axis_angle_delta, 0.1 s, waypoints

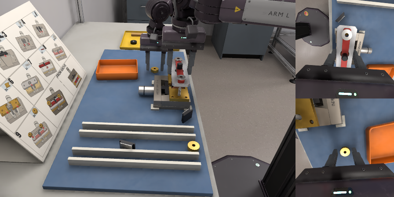R 496 -136 36, 0 0 -100, 100 0 0, 42. L 423 37 123, 0 0 -100, 100 1 0, 47. Base. Camera 490 641 450, 3 -81 -59, -100 -5 2

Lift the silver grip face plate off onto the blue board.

right position: -1.0 1.2 3.4; rotation: -0.03 -0.20 0.98 0.6; gripper: 7.0
left position: 0.9 6.0 -0.8; rotation: 0.78 0.50 0.38 0.3; gripper: 3.7
base: 0.0 0.0 0.0
